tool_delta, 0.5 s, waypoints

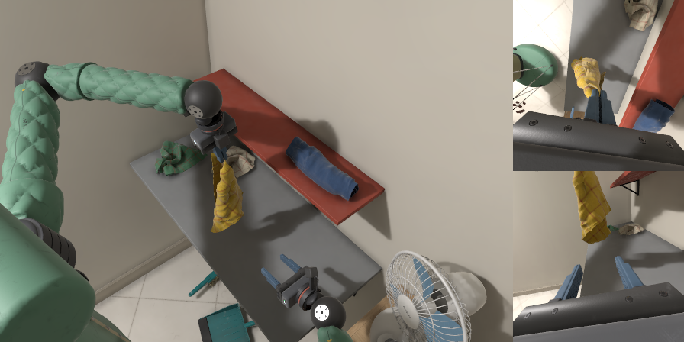R 53 1002 585, -61 17 77, 78 0 62, 60. L -94 753 775, 14 98 11, 78 -17 61, 2. Base. Camera 1164, 0 72 69, 100 0 0

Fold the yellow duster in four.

R501500501 L500501500500500500498 B500500500
